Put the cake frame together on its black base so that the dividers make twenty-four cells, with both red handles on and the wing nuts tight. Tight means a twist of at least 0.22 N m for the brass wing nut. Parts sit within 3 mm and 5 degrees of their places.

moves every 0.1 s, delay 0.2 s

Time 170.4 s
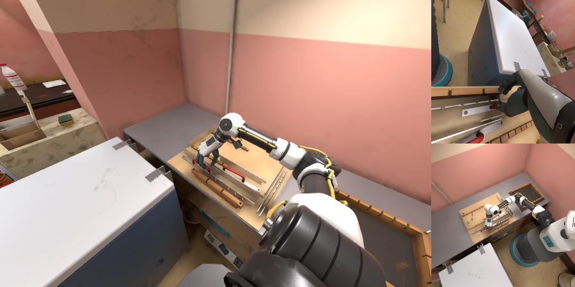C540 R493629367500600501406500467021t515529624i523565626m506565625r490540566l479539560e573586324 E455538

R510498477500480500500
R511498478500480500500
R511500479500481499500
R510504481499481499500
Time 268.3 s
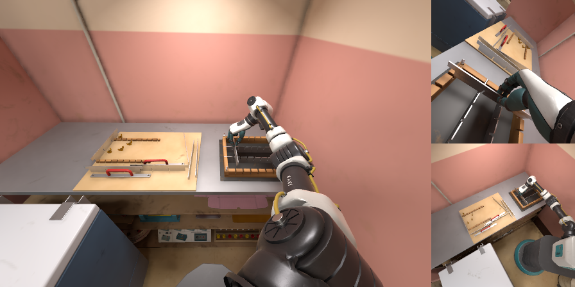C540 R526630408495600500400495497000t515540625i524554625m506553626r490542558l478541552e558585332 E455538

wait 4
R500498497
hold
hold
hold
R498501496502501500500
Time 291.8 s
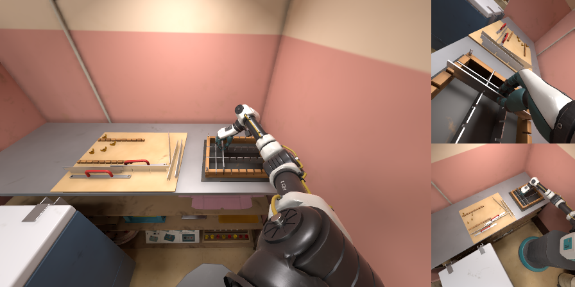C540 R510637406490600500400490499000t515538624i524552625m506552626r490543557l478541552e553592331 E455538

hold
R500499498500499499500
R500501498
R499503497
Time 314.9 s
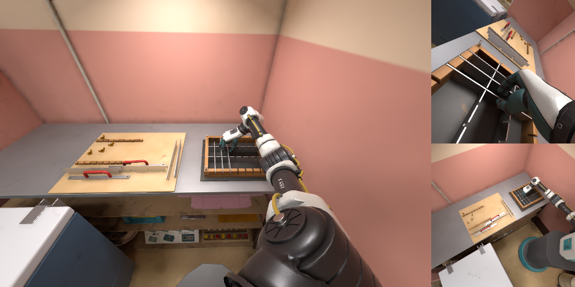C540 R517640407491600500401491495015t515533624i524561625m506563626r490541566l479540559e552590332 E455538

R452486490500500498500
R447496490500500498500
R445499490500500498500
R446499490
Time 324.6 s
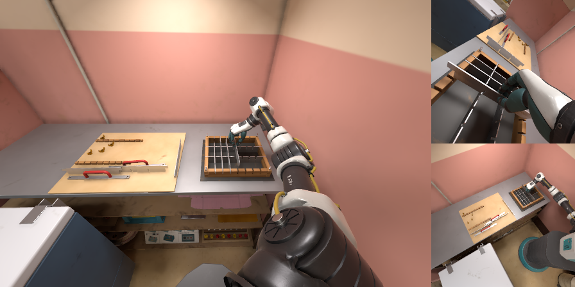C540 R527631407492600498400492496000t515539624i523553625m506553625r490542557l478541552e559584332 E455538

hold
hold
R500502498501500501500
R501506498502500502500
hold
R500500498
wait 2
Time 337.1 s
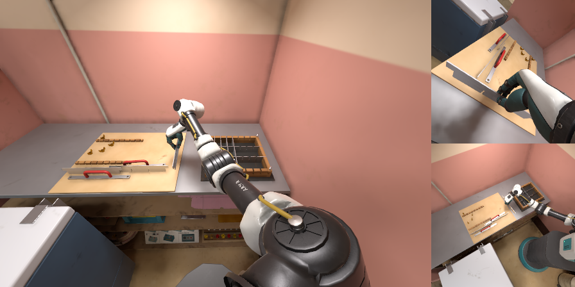C540 R451627399500600500400500492000t515538624i524552626m506553626r490542558l478541552e504594331 E455538

hold
hold
hold
hold
B502501496
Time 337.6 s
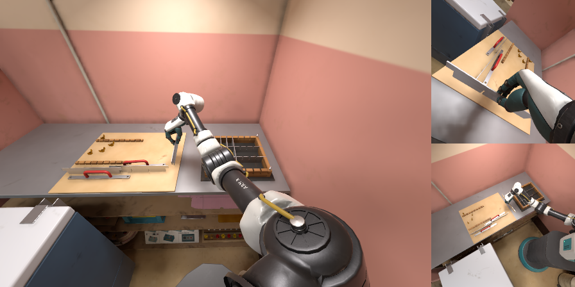C540 R451621399500600500400500492000t515538624i524552626m506553626r490542558l478541552e503591332 E455538

B507504486
B514508471
B522511456
B529514443
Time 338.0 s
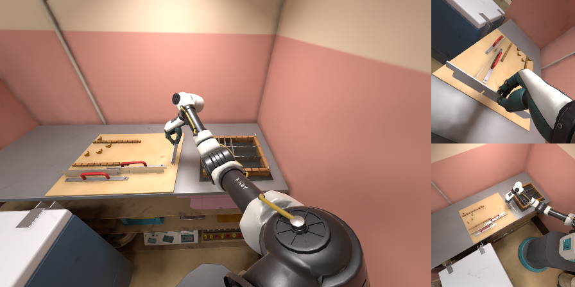C540 R450621399500600500400500492000t515538624i524553626m506553626r490542558l478541552e502591332 E455538

B534517434
B535518429
B537518426
B536517428
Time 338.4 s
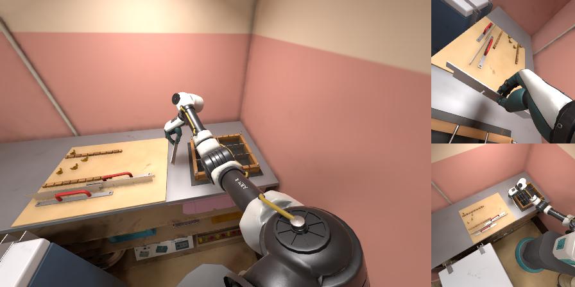C540 R450621399500600500400500492000t515538624i524553626m506553626r490542558l478541552e502591332 E455538

B533516435
B528514444
B522511456
B514507471
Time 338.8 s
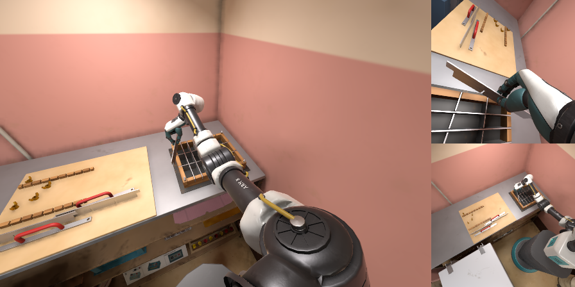C540 R451622399500600500400500492000t515538624i524553626m506553626r490542558l478541552e503591332 E455538

B507504486
hold
hold
hold
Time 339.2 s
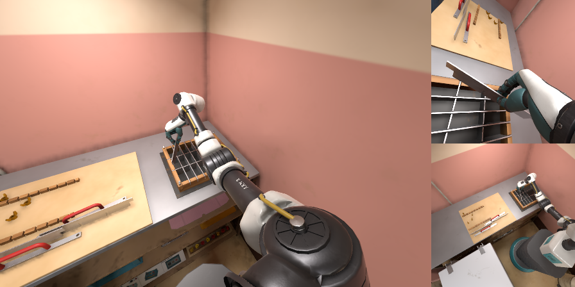C540 R451621398500600500400500492000t515538624i524552626m506553626r490542558l478541552e505592332 E455538

hold
hold
R505498500500508500500
R511497501500516500500
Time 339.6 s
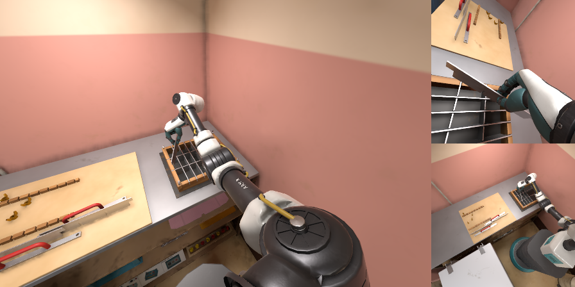C540 R451621399500600500400500492000t515538624i524553626m506553626r490542558l478541552e503591332 E455538

R515498502501520500500
R514497502501520501500
R514498502500520501500
R513498502500520501500
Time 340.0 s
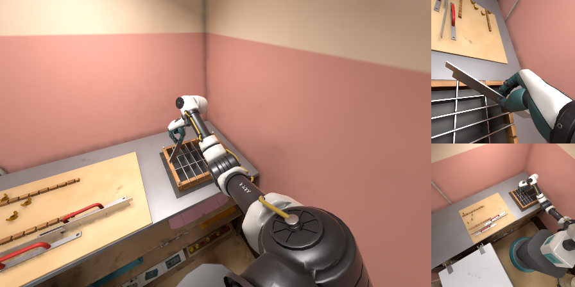C540 R455621400500600501401500513000t515538624i524552626m506553626r490542558l478541552e509597330 E455538

R513498502501520500500
R513498502501520500500
R513498502500520500500
R513498502500520500500
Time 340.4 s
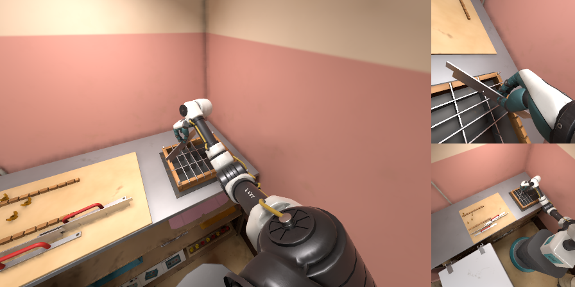C540 R460621401499600501409498541000t515538624i524552626m506553626r490542558l478541552e516604328 E455538

R513498502501520500500
R513498502501520500500
R513498502501520500500
R513498502501520500500
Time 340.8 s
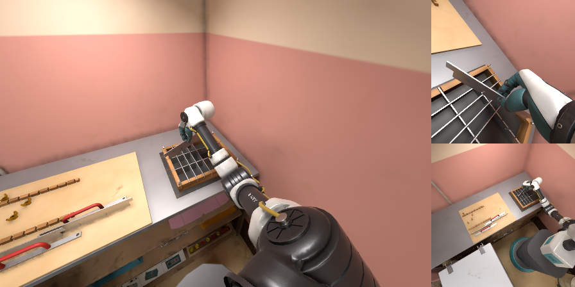C540 R466621403499600502424498565000t515538624i524552626m506553626r490542558l478541552e520608325 E455538

R513498502501519500500
R513498502500519500500i499497499m499496498
R513498502500520500500
R513498502501520500500
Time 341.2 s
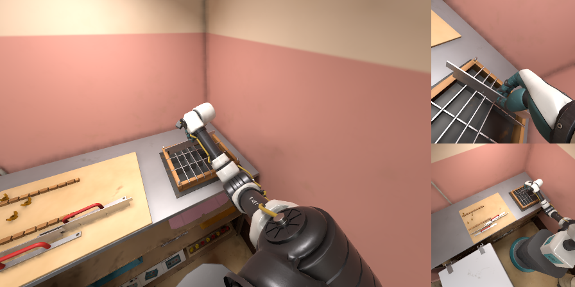C540 R471621405499600503445497583000t515538624i524552626m506553626r490542558l478541552e522611323 E455538

R513498502501520500500
R513497502501520500500
R513498502501520500500
R513498502501520499500
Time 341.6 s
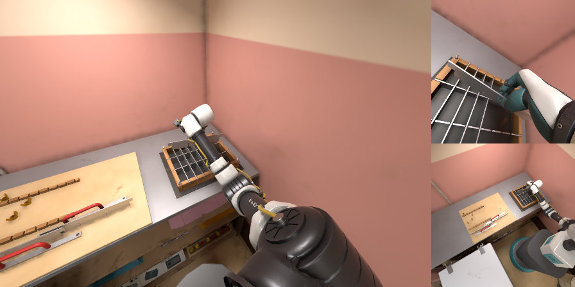C540 R476621406499600504471496596000t515538624i524553626m506552626r490542558l478541552e521613321 E455538

R513498502500520499500
R512497502500520500500
R512498502501520500500
R513498502501520499500
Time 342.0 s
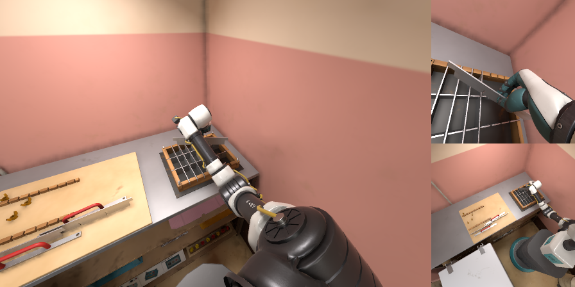C540 R482621408501600504499496600000t515538624i524553626m506552626r490542558l478541552e518613320 E455538

R513498502501520499500
R513497502501520500500
R513498502501520500500
R513498502500520499500
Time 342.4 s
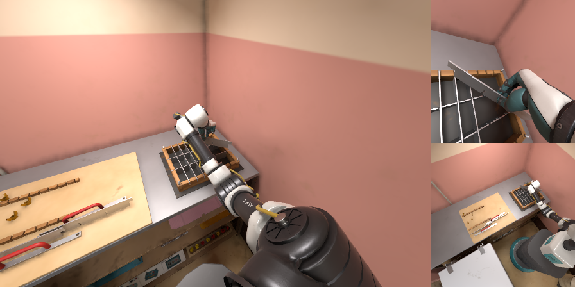C540 R487621409502600505527495596000t515538624i524553626m506552626r490542558l478541552e515612321 E455538

R512497502500519499500
R513497502500520499500
R513497502501520499500
R513498503501520499500
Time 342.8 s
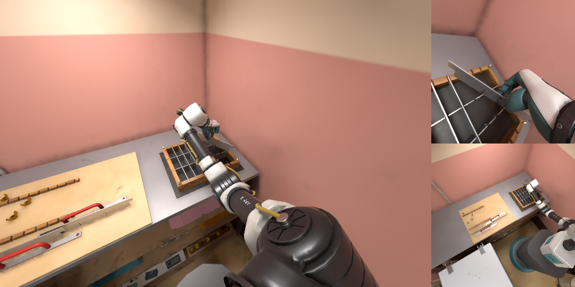C540 R493621411504600504556494583000t515538624i524553626m506552626r490542558l478541552e510609323 E455538

R513498502501520500500
R513498502501520500500
R514502502500519499500
R512508502500518499500
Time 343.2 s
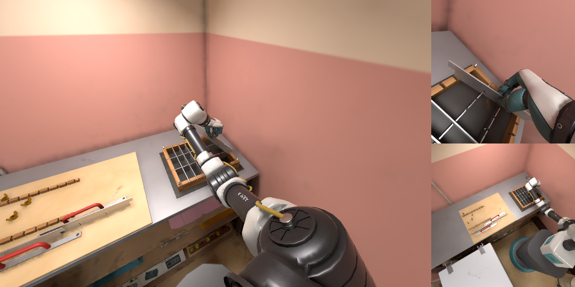C540 R498622412506600504575493566000t515538624i524553626m506552626r490542558l478541552e508605325 E455538

R508516501500512499500
R503521499
R501515498
R500505498
